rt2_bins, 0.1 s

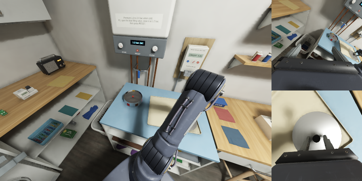R 75 -637 825, 1 -30 -95, -100 -3 0, 46. L 395 230 1088, 58 -70 -41, -61 -71 35, 110. Base. Head -41 41. Camera 34 -56 1488, 56 -50 -66, -66 -75 0

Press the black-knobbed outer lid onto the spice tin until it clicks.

0 128 128 126 128 127 128 151 128 128 128 128 128 128 0 128 128 128 128 128
